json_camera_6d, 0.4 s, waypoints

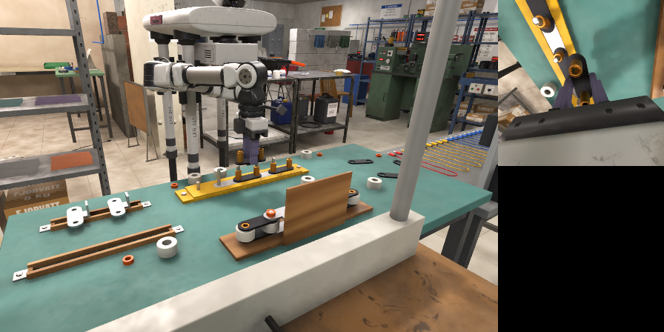R 4 -23 853, -1 93 38, 42 35 -84, 32. Base. Camera 399, 2 -92 -38
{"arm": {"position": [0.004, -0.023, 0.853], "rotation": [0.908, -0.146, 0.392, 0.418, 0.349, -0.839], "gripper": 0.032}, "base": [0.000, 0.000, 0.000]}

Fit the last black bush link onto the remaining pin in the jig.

{"arm": {"position": [-0.112, -0.008, 0.829], "rotation": [0.863, -0.171, 0.475, 0.504, 0.334, -0.796], "gripper": 0.000}, "base": [0.000, 0.000, 0.000]}
